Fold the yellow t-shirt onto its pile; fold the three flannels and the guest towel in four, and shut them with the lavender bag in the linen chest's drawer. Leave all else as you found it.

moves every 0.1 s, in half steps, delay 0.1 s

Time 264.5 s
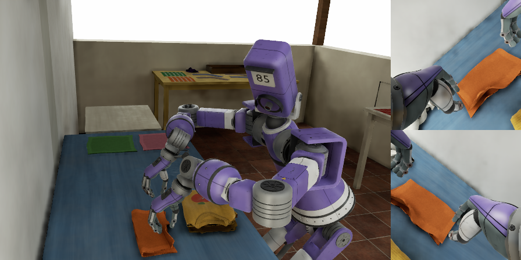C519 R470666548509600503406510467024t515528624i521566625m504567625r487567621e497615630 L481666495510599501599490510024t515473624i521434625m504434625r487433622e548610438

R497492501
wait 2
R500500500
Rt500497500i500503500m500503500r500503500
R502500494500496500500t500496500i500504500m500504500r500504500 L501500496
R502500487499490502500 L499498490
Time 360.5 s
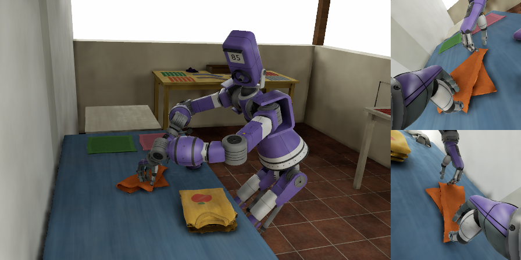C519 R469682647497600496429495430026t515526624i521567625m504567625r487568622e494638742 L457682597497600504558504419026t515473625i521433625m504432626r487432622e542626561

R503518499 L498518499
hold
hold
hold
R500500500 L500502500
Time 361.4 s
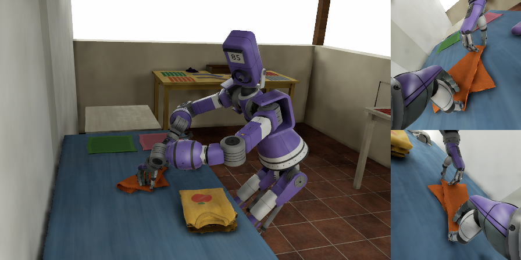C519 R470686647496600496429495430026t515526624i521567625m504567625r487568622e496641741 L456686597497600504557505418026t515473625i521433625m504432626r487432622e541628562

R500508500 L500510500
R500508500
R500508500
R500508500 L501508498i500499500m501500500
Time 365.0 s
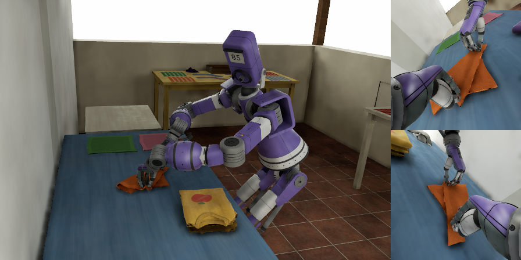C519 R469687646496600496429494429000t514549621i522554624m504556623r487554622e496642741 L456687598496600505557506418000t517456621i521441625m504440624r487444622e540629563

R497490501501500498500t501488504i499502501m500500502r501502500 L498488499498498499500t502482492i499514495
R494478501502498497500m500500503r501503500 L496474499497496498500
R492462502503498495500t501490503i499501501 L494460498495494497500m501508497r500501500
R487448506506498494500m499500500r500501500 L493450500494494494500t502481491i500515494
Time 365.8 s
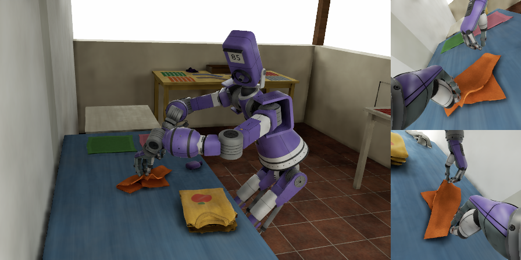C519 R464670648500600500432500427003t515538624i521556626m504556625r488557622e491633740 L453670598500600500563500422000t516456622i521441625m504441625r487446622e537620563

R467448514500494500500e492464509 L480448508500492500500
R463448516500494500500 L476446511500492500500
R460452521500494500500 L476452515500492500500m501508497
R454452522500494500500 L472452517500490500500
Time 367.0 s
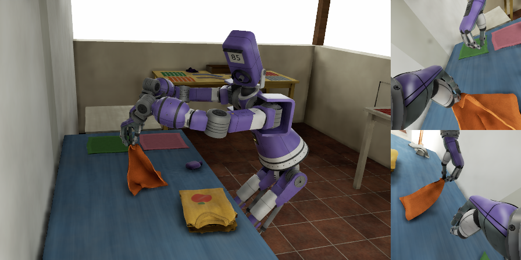C519 R436640662501600500444500417003t515538624i521556626m504556625r488557622e488616740 L436640610501600500577499437000t517456622i522441626m504441626r487447622e524603576

R455458525499494502500 L477458523501490503500t501486494m500507497e482478527
R455458525499492502500 L479458524502490504500t500487494i499512495e485476523
R455460525496490502500 L479458524502488504500t500488495i499511496m500506497
R453458527495492504500 L478458526502488504500
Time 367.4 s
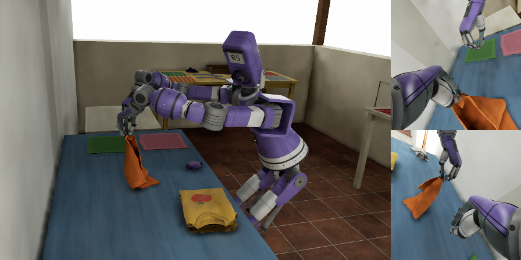C519 R426631667500600498448498414003t515538624i521556626m504556625r488557622e486611737 L432631615498600501582502443000t517456622i522442625m504441626r487447622e521598581

R452458528495492504500 L480458527504488505500t500487495i499512496
R453464527495490504500 L481462526504488505500t501486494
R456466523496490502500 L482464524503488507500
R461470522496492502500 L485470523501490506500t501489495i499507497r500501500
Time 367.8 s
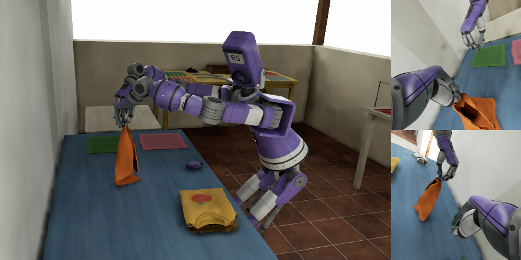C519 R416623673498600494455494411003t515538624i521556626m504556625r488557622e485605731 L427622621495600503587506450000t516454622i522446624m504443625r487447622e519594587

R472476517 L488476518502492504500t501491496i499506497
R479484513498496503500 L491484513501494503500t501492497i499506498m500504499
R489492505 Lt501493497i499505498
L499498502t501492497i499506498
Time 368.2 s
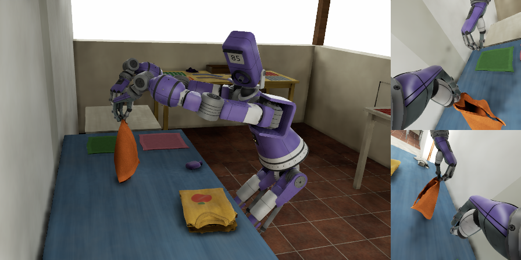C519 R412619676497600492458491410003t515538624i521556626m504556625r488557622e484601726 L425619624492600503588508454000t516454622i521445625m504443625r487448622e518592589

R500500500 Lt501492497
Lt501494498i500505499
Lt500496499i500504499m500502499
Lt500497499i500503499
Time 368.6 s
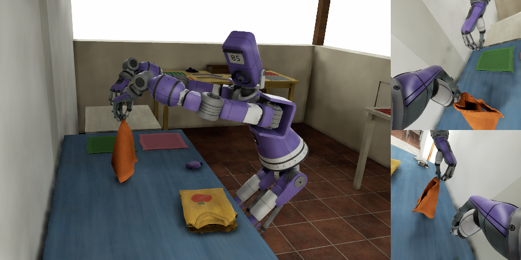C519 R412619676496600492458492410003t515538624i521556626m504556625r488557622e484601726 L425619624492600503588508454000t516455622i521445625m504444625r487448622e518592589

Lt500498500r500501500
Lt500499500i499502499
Lt500501501i500501500
hold
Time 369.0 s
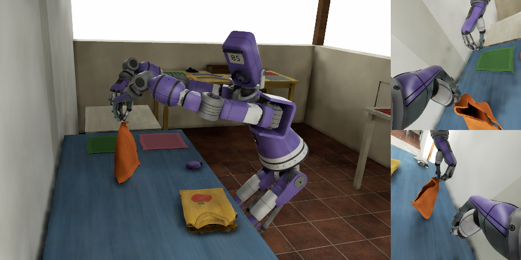C519 R412619676496600492458492410003t515538624i521556626m504556625r488557622e484601726 L425619624492600503588508454000t515456623i521445625m504445624r487449622e518592589

Lt500506501i500499500m500499501r500495500
hold
hold
hold
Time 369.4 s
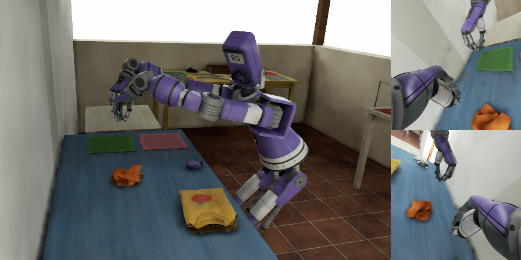C519 R412619676497600492458492410003t515538624i521556626m504556625r488557622e484601726 L425619624492600503588508454002t515461624i521444625m504444625r487444622e518592589

hold
hold
hold
hold
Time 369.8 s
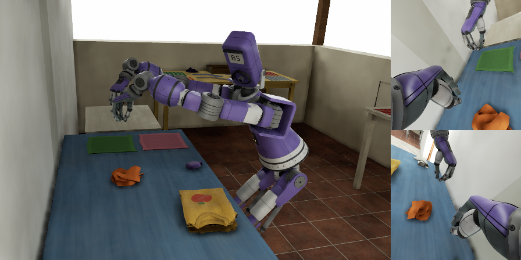C519 R412619676497600492458492410003t515538624i521556626m504556625r488557622e484601726 L425619624492600503588508454003t515462624i521444625m504444625r487444622e518592589

hold
hold
R506506502t500497500i500503500m500503500r500503500 L506512506501500498500t500504500i500497500m500496500r500496500
R513512506t500491500i500508500m500509500r500508500e503514528 L510524514501502498500t500510500i500491500m500491500r500490500
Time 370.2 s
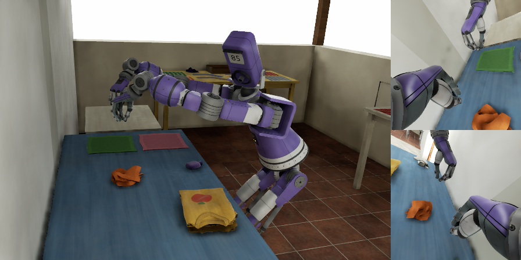C519 R412620676497600492458492410004t515537624i521557626m504556625r488557622e484601727 L426619624493600504589508454004t515463624i521443625m504444625r487443622e518593589

R519520511500502500500t500487500i500513500m500513500r500513500e506520545 L514542522499504497500t500512500i500488500m500488500r500490500
R527526511 L518552527499504497500r500491500
R533534512501502498500 L522564529499504497500
R534536513 L522570529499504497500
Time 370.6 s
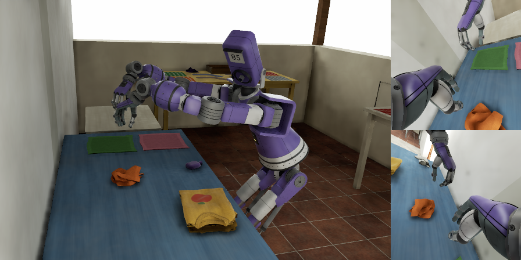C519 R418625678496600493457492410029t515525624i521569626m504569625r488570622e486607737 L430630629494600503587506452027t515474624i521432625m504432625r487432622e519597585

R534538513501502498500 L522572529499506497500
R533540512501502498500 L520574528e503530488
R531540511501502498500 L517574525499504497500e502528494
R530540513501502498500 L516572520499504497500e499528497
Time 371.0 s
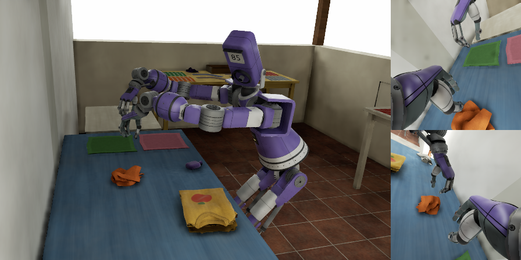C519 R424632680497600494455493411030t515525624i521569626m504569625r488570622e489612744 L433644634496600503586505449028t515474624i521432625m504432625r487431622e519602583

R529542510503502499500 L514576519e503532495
R528542509504502498500 L513574516500502500500
R529544507502502497500 L511576512
R526542508502504497500 L508576506
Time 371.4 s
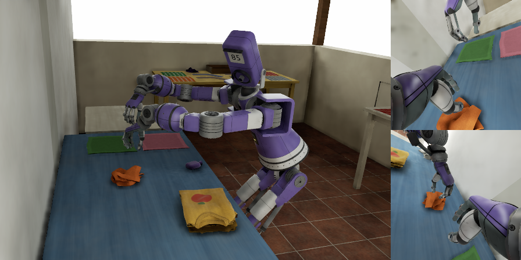C519 R431642682498600496454495412030t515525624i521569626m504569625r488570622e493618753 L437661638497600503585504447028t515474624i521432625m504432625r487431622e520611582

R526544508504504498500 L507578504
R524544507504504498500 L505576503
R520542506504504498500 L503570502e500530507
R518538505 L503564499e496524509
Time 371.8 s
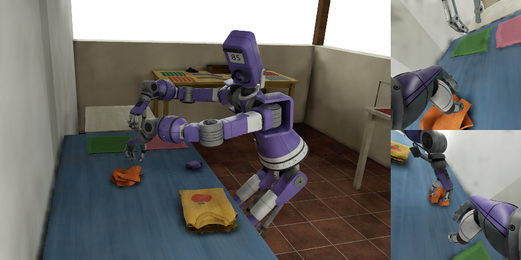C519 R436651684499600499451498413030t515525624i521569626m504569625r488570622e497622757 L438677639497600503585504447028t515474624i521432625m504432625r487431622e520619583

R514532504503504499500 L503552499
R509522501 L502536501
R506510499 L500518500
R502504501501500498500
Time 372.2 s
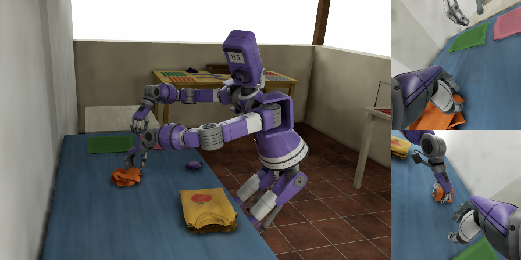C519 R438656684500600500449500414030t515525624i521569626m504569625r488570622e498624759 L438685639497600503585504447028t515474624i521432625m504432625r487431622e520623584

hold
hold
hold
L500504500
L500508500
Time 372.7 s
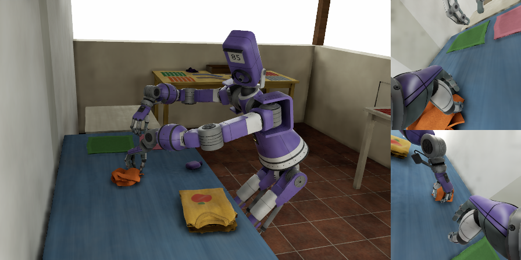C519 R438656684500600500449500414030t515525624i521569626m504569625r488570622e498623759 L438685639497600503585504447028t515474624i521432625m504432625r487431622e520623584

L499510502
L499508502
L500508500
L500508500
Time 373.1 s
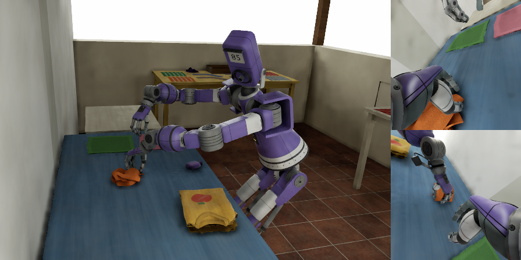C519 R438656684500600500449500414030t515525624i521569626m504569625r488570622e498623758 L438687639497600503585504447028t515474624i521432625m504432625r487431622e520624585

L500508500
L500510500
L501512498
hold
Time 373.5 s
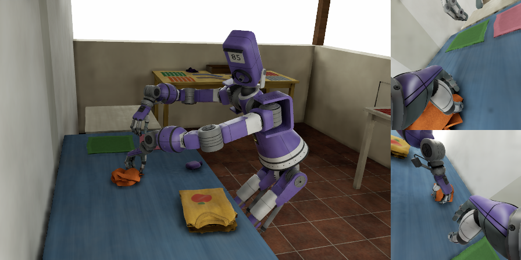C519 R438656684500600500449500414030t515525624i521569626m504569625r488570622e498623758 L438688639497600503585504447028t515474624i521432625m504432625r487431622e520624585

hold
L500510500
Lt501501501r501501500
Lt501499500i500501500m500501500r500502500
L501510498t501491498i500504499m500503499r500505500
Lt502480494i500510497m501506498r500505500
Lt503472490i500514496m501508497
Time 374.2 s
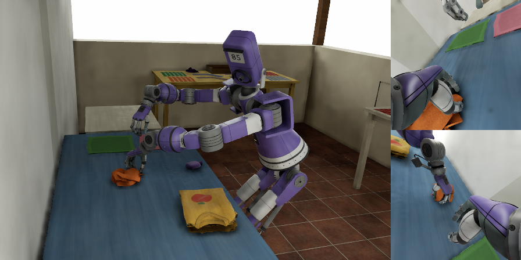C519 R438656684500600500449500414030t515525624i521569626m504569625r488570622e498623758 L438688639497600502585504447017t515467622i521436624m504435624r487435622e520625585

L501506498500500500500t502479492
L503506499t501489496m500505499r500503500
L504508498t501493498i499506499m500503500r500503500
L501510498t500498500i499504499m500502500r500504500
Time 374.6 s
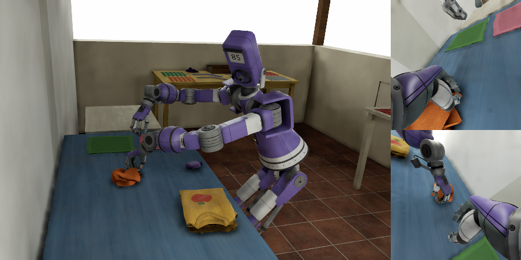C519 R438656684500600500449500414030t515525624i521569626m504569625r488570622e498623758 L438689639496600502585504447002t516456619i521440623m504439623r488437621e520625585

Lt500501501i499503500m500502500r500504500
L502510497499500497500t500504502i500501500m500501500
Lt500504503i500500501m500501501
L502512497t500505502i500499501m500500501r500499500
Lt499509503i500497502m500498501r500496500
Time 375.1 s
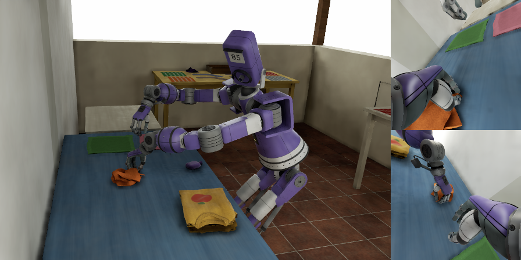C519 R438656684500600500449500414030t515525624i521569626m504569625r488570622e498623758 L438689639496600503585504447004t516460622i521441624m504439624r488441621e520625585

L505512496t499511503r500495501
Lt499508503i500498501m500500501r500498501
Lt500500501i500501500m500501500r500505501
Lt500492498i500505498m500504499
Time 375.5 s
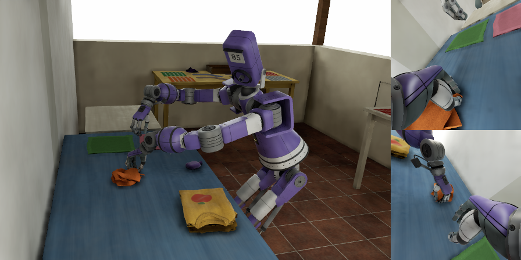C519 R438656684500600500449500414030t515525624i521569626m504569625r488570622e498623758 L438688639497600503585504447007t516462623i521440625m504439625r488439622e520625585

Lt501488496i500508497m500505498r500505500
L502512497t501488496i500507498
L501510498t501485494i500509497m500505498
Lt502482492i499511496m500506498r500501500
L501510498t502480491i499512496m500507498r500502500
L504510498i499513495m500507497
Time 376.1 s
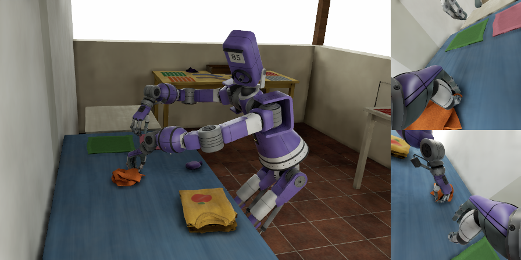C519 R438656684500600500449500414030t515525624i521569626m504569625r488570622e498623758 L438689639497600502585504447001t516458622i521443624m504441624r488444622e520625585

Lt502479490
Lm500507497r500502500
hold
L504512498
Li500514495
Lm501508497
hold
L504512498
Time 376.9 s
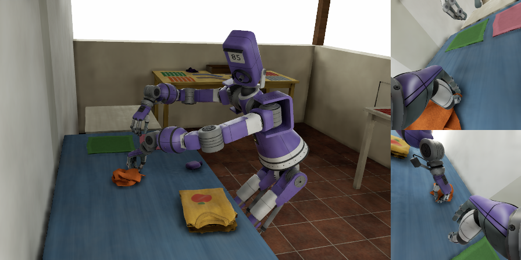C519 R438656684500600500449500414030t515525624i521569626m504569625r488570622e498623758 L438688639496600503585504447000t516457622i522443625m504441625r488446622e521625584

Lt502479490
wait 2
R501500498 L504498498
R502500497 L504482498
R504500493 L501464496498500496500
R507500493 L499450494i498514494
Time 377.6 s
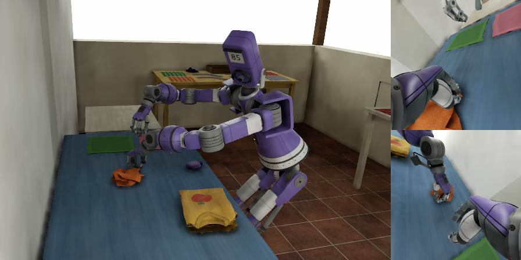C519 R439656684500600500449500414030t515525624i521569626m504569625r488570622e498624758 L439685638498600502585503447000t516457622i522443625m504441625r488446622e521623583

R508500491 L499444490498502496500
R509500489 L500446486498502496500
R511500488498498499500 L499444483498500496500
R509502489 L501446481e502466489
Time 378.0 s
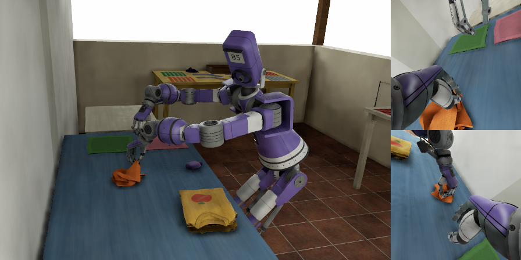C519 R441656682500600500450500414030t515525624i521569626m504569625r488570622e498624758 L439673635500600500585500447000t516457622i521443625m504442625r488446622e521617581

R508500488 L503448478
R509500487 L504450476
R510500485500502500500 L506450470
R510500485 L506450466
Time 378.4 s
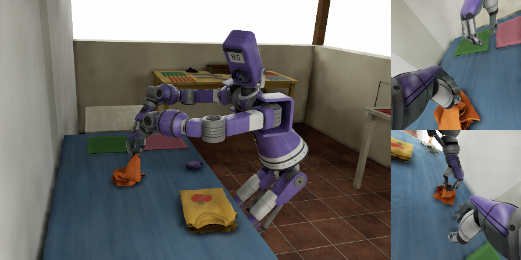C519 R442656679500600500450500414030t515525624i521569626m504569625r488570622e498624757 L440662630501600500585499447000t516457622i521443625m504442625r488446622e522611578

R511500488500504500500 L506450458500498500500
R511500488500504500500 L507452457
R509500487500504500500 L509460453498496499500
R509500482500504500500 L510466449e524480475
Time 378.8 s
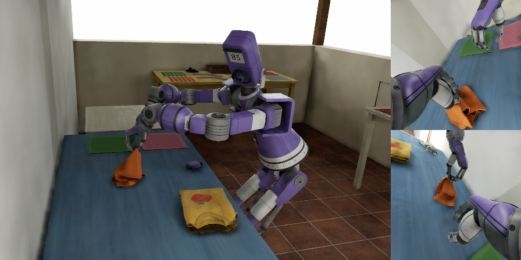C519 R445656676501600500447500415030t515525624i521569626m504569625r488570622e497624757 L441653621501600500586499448000t516457622i521443625m504442625r488446622e526607573

R509500482500504500500 L512476450500496500500e525484473
R510500485500504500500 L512486450
R511502483 L514496450501496498500
R509502482499502502500 L514500450
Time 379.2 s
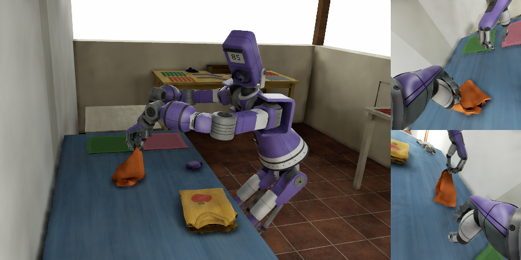C519 R447656673500600500445500416030t515525624i521569626m504569625r488570622e496625755 L444649610501600500587499450000t515457622i521443625m504441625r488446622e531605567

R509504482500502500500 L515502448500496500500
R511504483500502500500e496498495 L517502446498494499500
R512506482500502500500e494496491 L518504445498494499500
R511506481500502500500 L518506445500494500500
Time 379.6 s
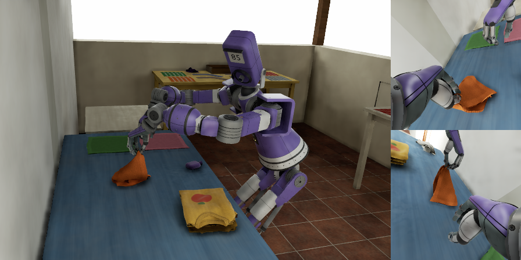C519 R449657669500600500444500417030t515525624i521569626m504569625r488570622e495625754 L447650599501600499588499453000t515457622i521443625m504441625r488446622e537606562

R511506481500502500500 L517506446500494500500
R509506482500502500500 L516508451500496500500
R506506487 L514508461500496500500e525498483
R504504491 L511506473
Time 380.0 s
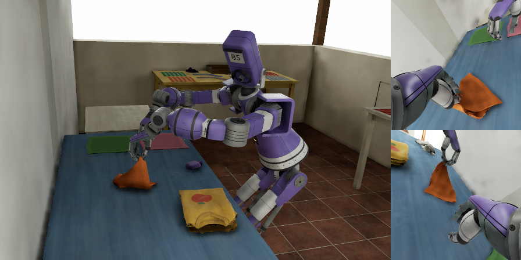C519 R451658665500600500443500418030t515525624i521569626m504569625r488570622e495626752 L451651589501600500590499457000t515457622i521443625m504441625r488446622e542607558

R503502495 L504502486
hold
hold
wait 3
R502502489500502500500 L501502496
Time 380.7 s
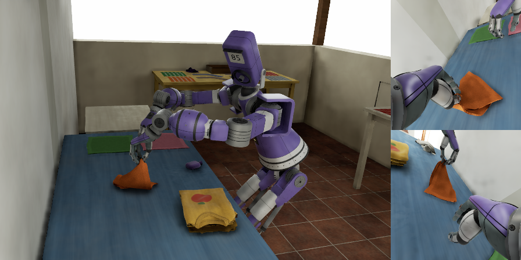C519 R451659664500600499443500418030t515525624i521569626m504569625r488570622e494626751 L451652587501600500590499457000t515457622i521443625m504441625r488446622e543607557

R506504480500504500500 L499504490
R509508468500506500500 L498508484
R512510457499508502500 L499510480
R514512447499508502500 L497512476
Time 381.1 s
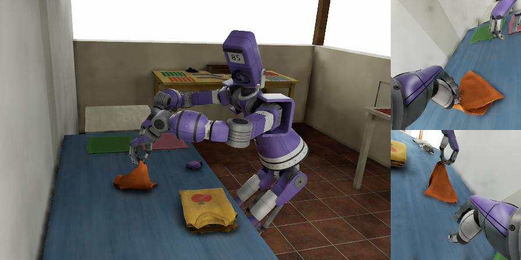C519 R452660659500600499440500420030t515525624i521569626m504569625r488570622e493627749 L451653585501600500590499457000t515457622i521443625m504441625r488446622e543608557

R516512443499508502500 L496512473499498502500
R517514442500510500500 L497512472
R516512443500510500500e487506451 L499512473
R514512442499510502500e489506452 L498512474
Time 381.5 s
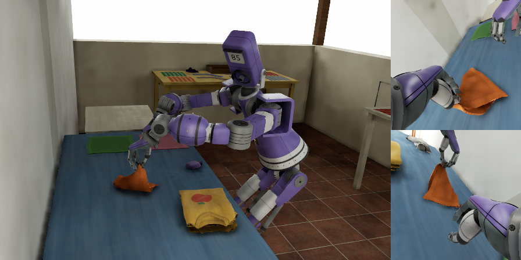C519 R456663646500600499434499425030t515525624i521569626m504569625r488570622e489630737 L450655578500600499591499458000t515457622i521443625m504441625r488446622e544610557

R515512441499510502500e489508447 L498512474
R517514442499510502500e492510447 L498512474
R516512443499510502500 L497512472
R516512443499510502500 L496512473502500501500
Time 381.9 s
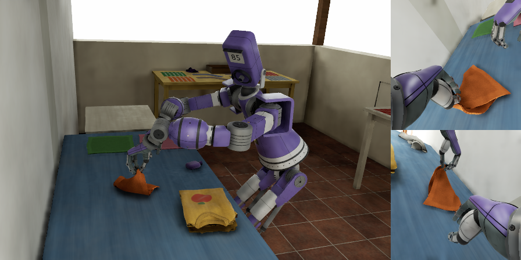C519 R459665635499600498429498429030t515525624i521569626m504569625r488570622e488631728 L450658573500600499591499458000t515457622i521443625m504441625r488446622e544611557

R517514442499510502500 L498514474
R514512447499508502500 L498510474
R513510451499508502500 L498508477
R510508463 L499508483
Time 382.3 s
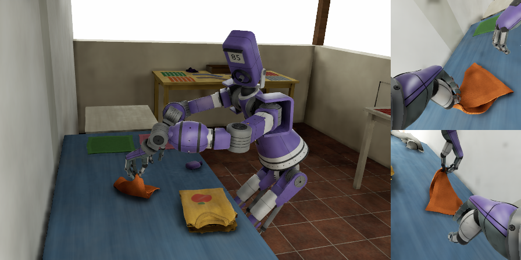C519 R462668623498600498425497434030t515525624i521569626m504569625r488570622e487633716 L449660568500600500591500458000t515457622i521443625m504441625r488446622e543612557

R508506474500504500500 L499506487
hold
R502500497
R500500500 L500500500
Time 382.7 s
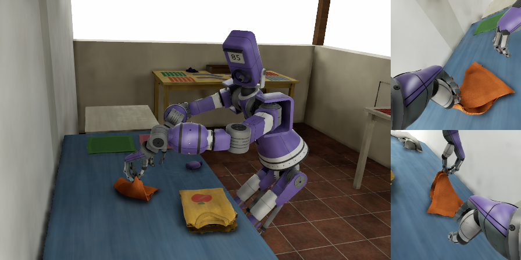C519 R463669619497600498423497436030t515525624i521569626m504569625r488570622e488634710 L449661566500600500591500458000t515457622i521443625m504441625r488446622e543613558

hold
R499500497
R501500484499504502500
R502502468499510502500
R505506448499514502500
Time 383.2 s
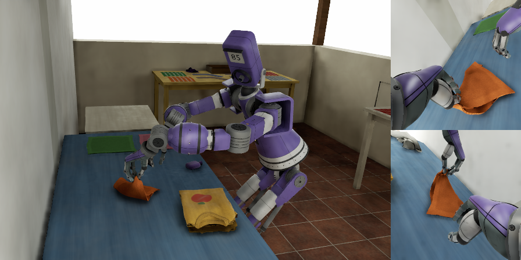C519 R463669615497600498421496439030t515525624i521569626m504569625r488570622e488634706 L449661566500600500591500458000t515457622i521443625m504441625r488446622e543613558

R504512436499516502500e512496431
R505518431498518503500e517498427
R503526435498518503500e522500428
R502532443498516503500e520496437
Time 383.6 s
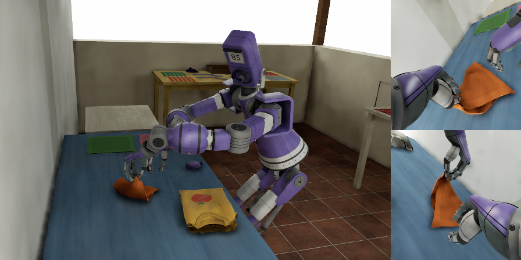C519 R464673602495600497414495449030t515525624i521569626m504569625r488570622e492634691 L449661566500600500591500458000t515457622i521443625m504441625r488446622e543613558

R500534452498514503500e518490447 L500500500
R498540463498512503500e515490459
R498546474499508502500e514494468
R496542485499506502500e512504482
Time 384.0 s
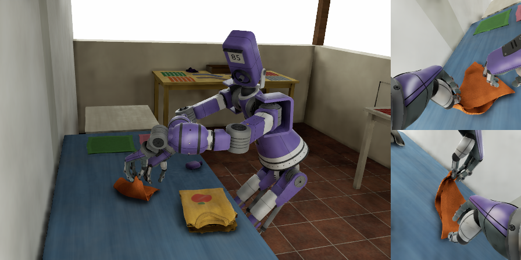C519 R463681593493600497410493457030t515525624i521569626m504569625r488570622e495632682 L449661566500600500591500458000t515457622i521443625m504441625r488446622e543613558

R497532491e511510488
R499520497e505508496
hold
hold
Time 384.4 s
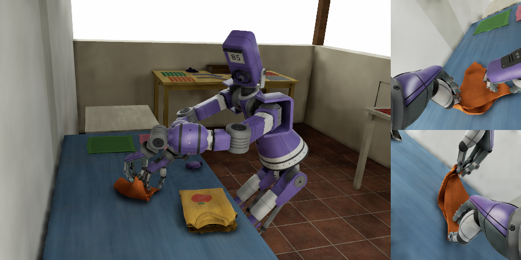C519 R463686592493600496409492458030t515525624i521569626m504569625r488570622e497634680 L449661566500600500591500458000t515457622i521443625m504441625r488446622e543613558

R500500500
hold
R501504498
R500508500
R500510500
R498510499
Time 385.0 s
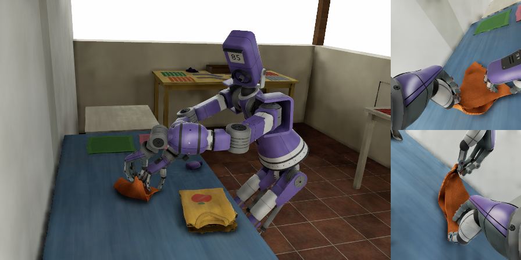C519 R463687592493600496410492458030t515525624i521569626m504569625r488570622e497634680 L449661566500600500591500458000t515457622i521443625m504441625r488446622e543613558

R498510499
hold
hold
Rm500501501
Ri501500500
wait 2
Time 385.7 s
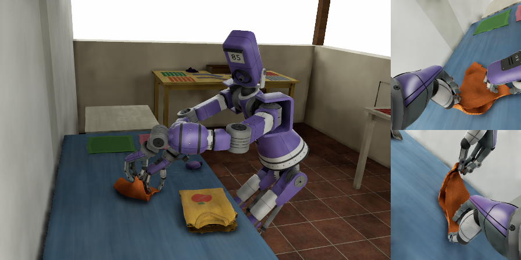C519 R463687592493600496410492458029t515524624i521569625m504569625r488570622e497634679 L449661566500600500591500458000t515457622i521443625m504441625r488446622e543613558

R500510500
Rt501500500
R499508502t501502500i500498499m500499500r500498500
Rt501510498i499494498m500497499r500493500
Rt502520494i499488497m500494498
Rt503527491i499485496m500492498
R500508500i500488497r500498500
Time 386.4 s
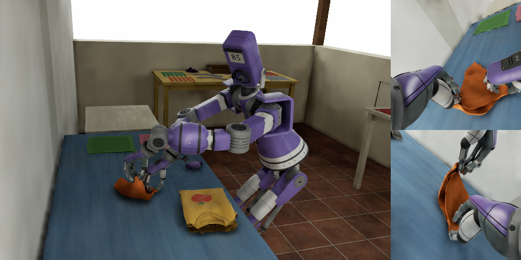C519 R463687592493600496410492458011t516537621i521562624m504565624r488564622e497635680 L449661566500600500591500458000t515457622i521443625m504441625r488446622e543613558

Rt501511496i500491497m500495499r500497500
Rt500501501i500496499m500497500r500496500
R502508501t499495503i500498500m500499501r500496500
Rt499493504i500499501r500497500
